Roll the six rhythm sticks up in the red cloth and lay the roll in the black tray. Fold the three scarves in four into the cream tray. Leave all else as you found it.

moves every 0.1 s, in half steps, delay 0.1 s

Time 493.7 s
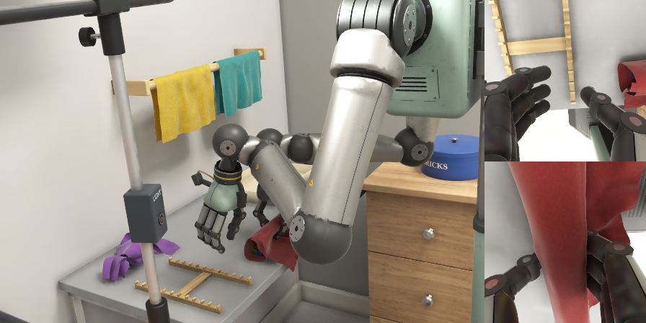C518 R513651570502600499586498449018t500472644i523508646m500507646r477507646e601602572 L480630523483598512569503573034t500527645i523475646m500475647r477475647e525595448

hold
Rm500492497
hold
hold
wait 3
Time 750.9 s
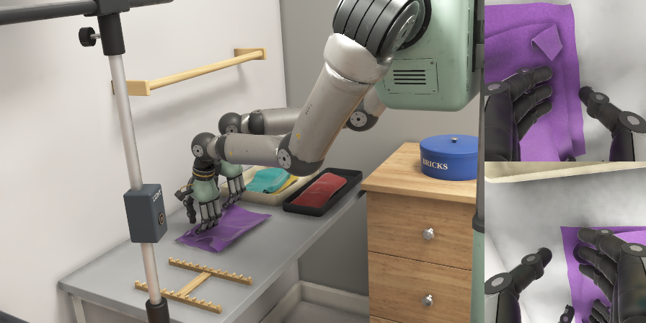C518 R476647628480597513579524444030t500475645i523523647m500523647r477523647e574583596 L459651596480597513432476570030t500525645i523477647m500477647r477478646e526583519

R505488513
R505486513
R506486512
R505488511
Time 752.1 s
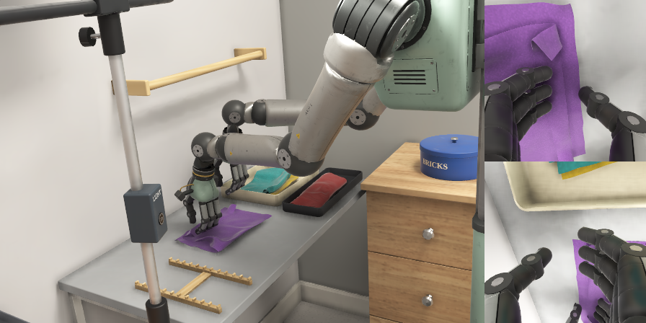C518 R480640636480597513579524444030t500475645i523523647m500523647r477523647e575583598 L459651596480597513432476570030t500525645i523477647m500477647r477477646e526583519

R507490507
R504492505
R503494502
hold
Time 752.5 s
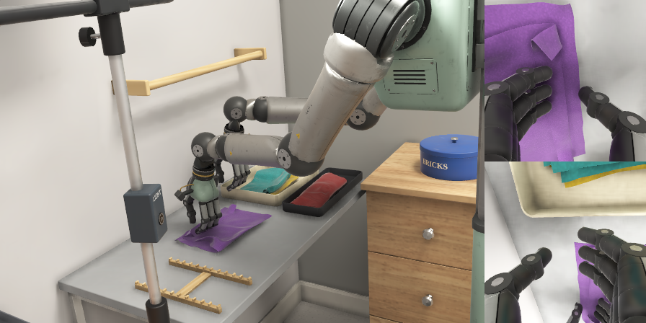C518 R481638638480597513579524444030t500475645i523523647m500523647r477523647e575583599 L459651596480597513432476570030t500525645i523477647m500477647r477477646e526583519

hold
hold
R509498487502496504500
R517496473503490507500 Lr500497502
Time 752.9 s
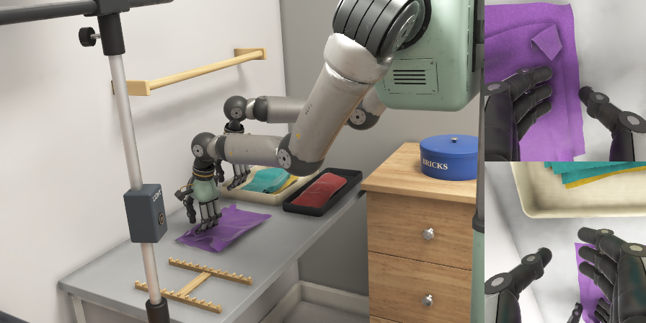C518 R481638638479597514580525445030t500475645i523523647m500523647r477523647e577585598 L459651596480597513432476570030t500525645i523477647m500477647r477477646e526583519

R526496460504484508500
R532494451506478512500
R535496447506476512500
R534496445506476512500 Lr500496501
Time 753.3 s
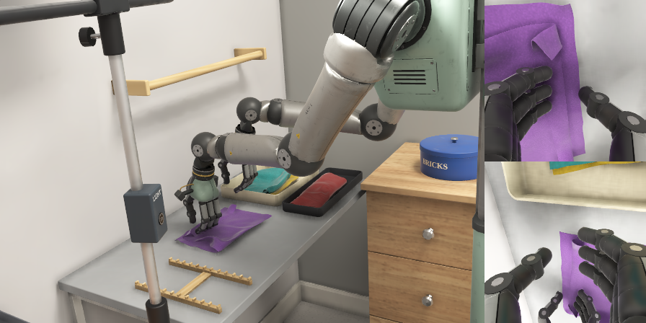C518 R486637629471595514584532457030t500475645i523523647m500523647r477523647e585590594 L459651596480597513432476570030t500525645i523477647m500477647r477477647e526583519

R523500443505476511500
R513504440503474510500
R504508439501472508500
R502510438503472507500
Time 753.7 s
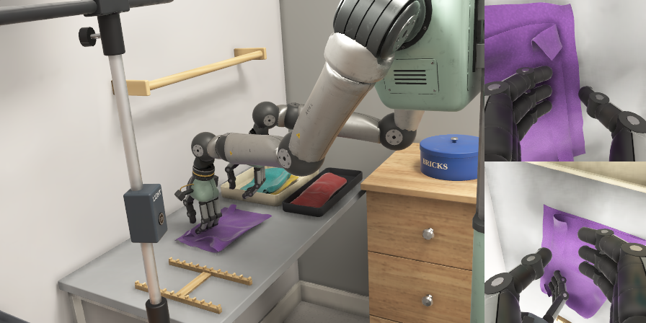C518 R490638616461592510588540474030t500475645i523523647m500523647r477523647e595596588 L459651596480597513432476570030t500525645i523477647m500477647r477477647e526583519

R501510437503474507500e516504499
R501510440503474507500e515502510
R500510441500472507500e512500511 Lr500496500
R497512442500474507500e508500506
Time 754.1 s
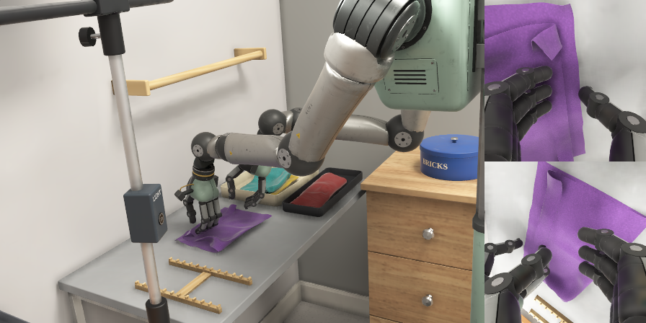C518 R490640603455589503589545493030t500475645i523523647m500523647r477523647e600598587 L459651596480597513432476570030t500525645i523477647m500477647r477477647e526583519

R490514451502484504500e501500506
R486514461 Lr500496501
R483514466
R482518470
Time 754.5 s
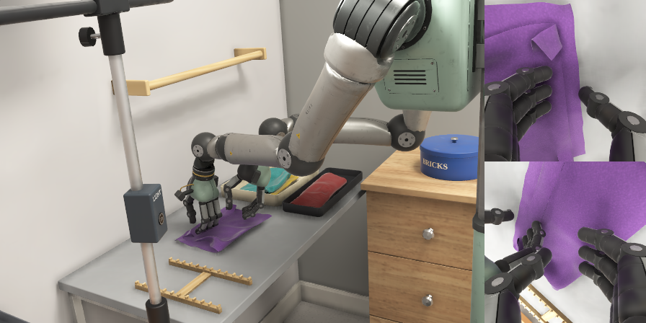C518 R488643593453588499588547503030t500475645i523523647m500523647r477523647e601598588 L459651596480597513432476570030t500525645i523477647m500477647r477477646e526583519

R482518473
R488514479
R493514485
R497514490
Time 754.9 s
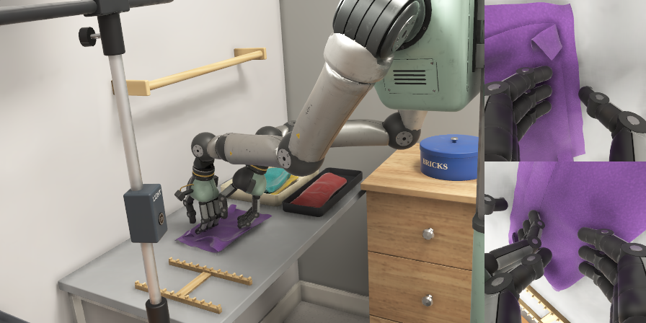C518 R484648588453588499588547502030t500475645i523523647m500523647r477523647e599597590 L459651596480597513432476570030t500525645i523477647m500477647r477477646e526583519

R498510496e492494514 Lr500497502
R500506497e493492517
Re495496511
hold
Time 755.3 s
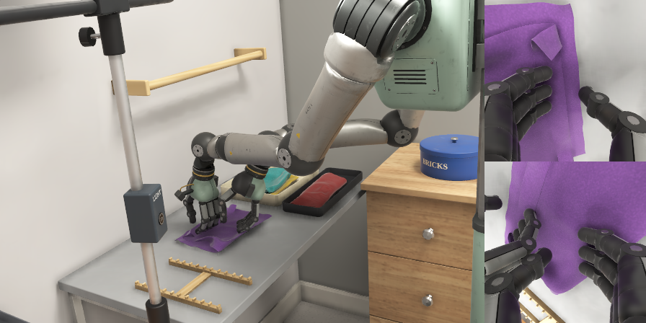C518 R484650587453588499588547502030t500475645i523523647m500523647r477523647e598596593 L459651596480597513432476570030t500525645i523477647m500477647r477477647e526583519

hold
hold
R501500498
R501502498
R500504500
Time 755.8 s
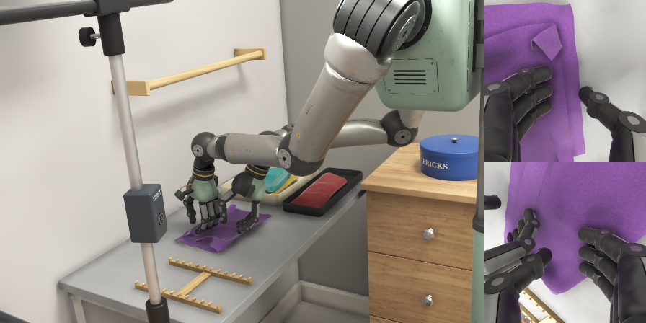C518 R484650587453588499588547502030t500475645i523523647m500523647r477523647e598596593 L459651596480597513432476570030t500525645i523477647m500477647r477477647e526583519

R500506500 Lr500496501
R501506498
R501504498
R501504498
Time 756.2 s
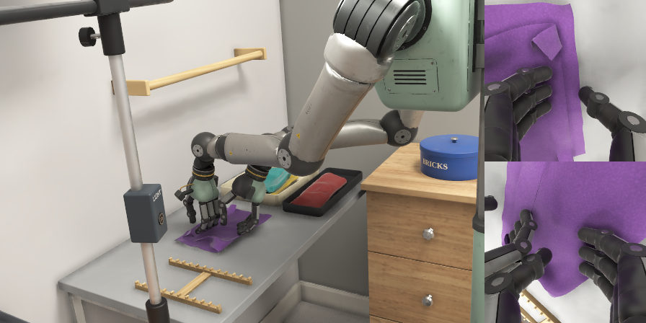C518 R484652587453588499588547502030t500475645i523523647m500523647r477523647e598596594 L459651596480597513432476570030t500525645i523477647m500477647r477477647e526583519

R501506498
R501508498
hold
Lr500496500
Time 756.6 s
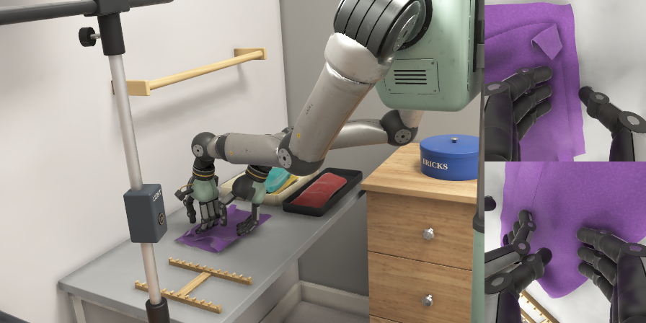C518 R484652587453588499588547502028t500475645i523521646m500521646r477522646e598596594 L459651596480597513432476570030t500525645i523477647m500477647r477477647e526583519

Rm500503501r500502501
Ri500503501
Rr500503501
Ri500504501m500504501 Lr500497501
hold
Rr500504501 L498502499
Ri500504501m500504501 L494500501r500497502
Rm500504501 L490500503
Ri500504501m500505501 L489502505
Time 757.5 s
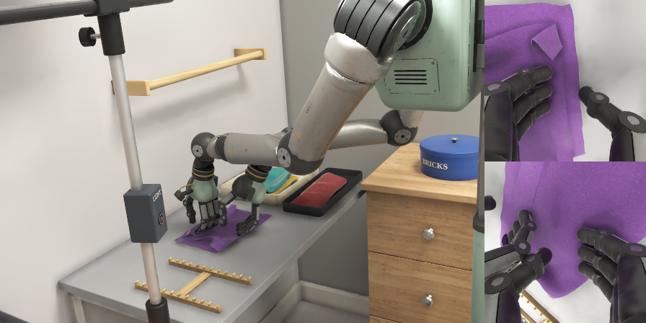C518 R484652587453588499588547502029t500475645i523522646m500522646r477522646e598596594 L458651596480597513432476570030t500525645i523477647m500477647r477476646e526582520

L487502505r500499501
Ri500505502r500504502 L485502504
L484500506
L485500507r500501501
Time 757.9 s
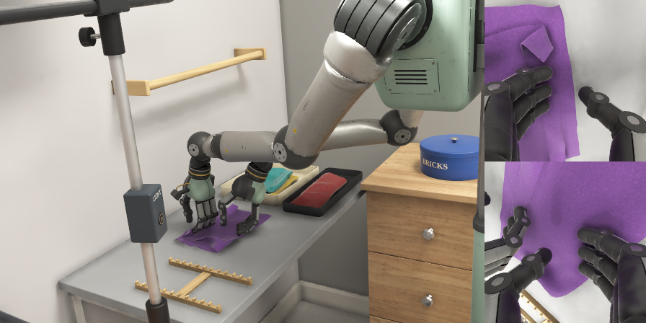C518 R484652587453588499588547502029t500475645i523522646m500523646r477522647e598595594 L456651598480597513432477570030t500525645i523477647m500477647r477474647e523579523

Rr500505501 L485500507r500503500
L484500506r500505500
L484502506r500507499
L485498507r500505499
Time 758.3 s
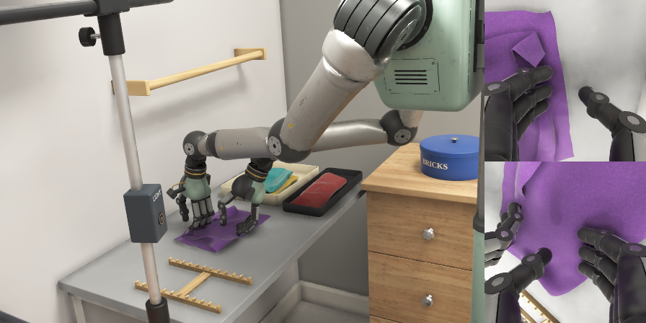C518 R483652587453588500588547502030t500475645i523522647m500523646r477522647e598595594 L453651599480597513432477570030t500525645i523477647m500477647r477474648e521577525

Rm500504502 L488496506r500504499
Rr500505501 L488498506r500504499
R504506498i500505502 L487500505
Ri500505501 L487498505r500500499
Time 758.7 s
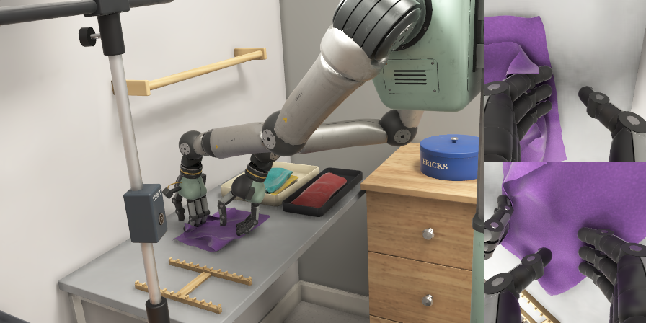C518 R483652587453588500588547502030t500475645i523523647m500523647r477523647e598596594 L450651601480597513432477570030t500525645i523477647m500477647r477478647e518573527

Rm500504501r500505501 L488498506r500499500
L488498506r500498500
Ri500505501 L489500505
L489500505
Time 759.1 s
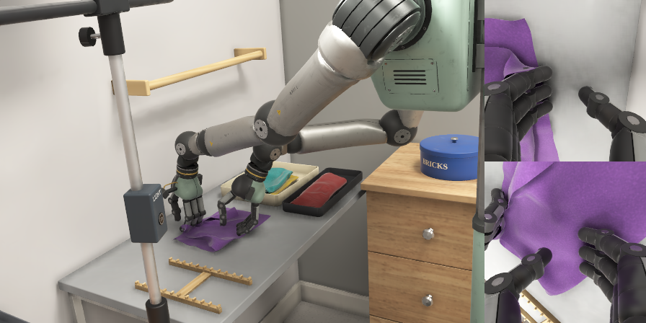C518 R483652587453588499588547502030t500475645i523523647m500523647r477523647e598596594 L446651603480597513432476570030t500525645i523477647m500477647r477478646e514566531

L490498503
L494498501
hold
R504506498r500504501
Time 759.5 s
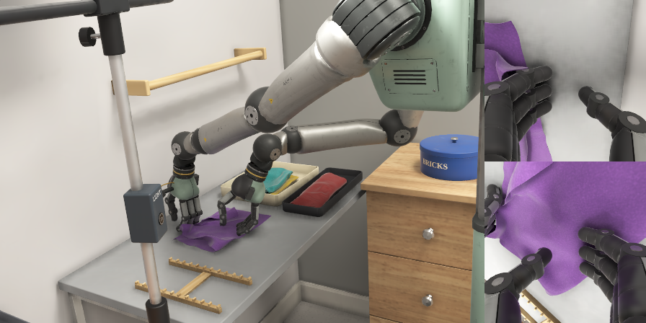C518 R483652587453588499588547502030t500475645i523523647m500523647r477524647e598596594 L444652604480597513432476570030t500525645i523477647m500477647r477477646e511561533

Rr500504500
Lr500499501
Rm500503500r500503500 L502496497
Ri500504500 L502488497502502501500
L501480496500502503500e516522494
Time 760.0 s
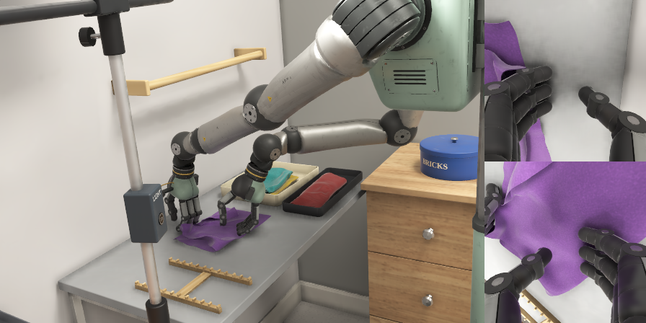C518 R483652587453588499588547502030t500475645i523523647m500523647r477524646e598596594 L444652604480597513432476570030t500525645i523477647m500477647r477477646e510560533

Rr500502501 L501470491501504506500e522526496
Ri500504501 L503462492501506506500e526530491
L512468484500506503500e525538481
R504506498r500502501 L520476475497508500500
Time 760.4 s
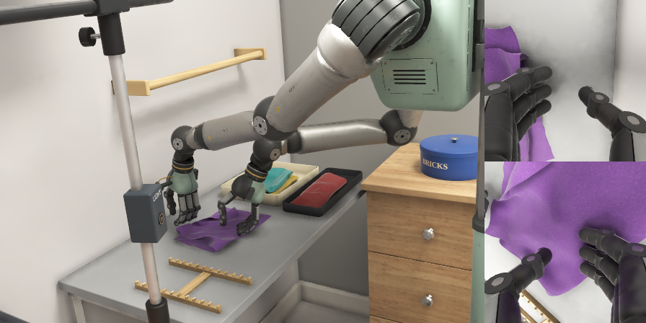C518 R484652587453588499588547502030t500475645i523524646m500524646r477524646e598596594 L444645603477596515436474572030t500525645i523477647m500477647r477477647e518570529

Rm500502501 L525484471497508500500
Rr500502501 L528488471497508500500
R503506500 L530492472496508499500
Ri500503501r500502501 L530494472497506498500
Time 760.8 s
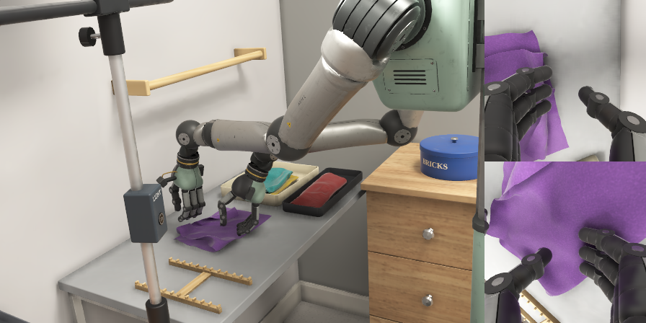C518 R484652587453588499588547503030t500475645i523524646m500523646r477523646e598596594 L450642597478596515440475576030t500525645i523477647m500477647r477477647e523579523

L530498472497506498500
Ri500503502 L530502472497504498500
L530506475498502496500
L529512476498500496500
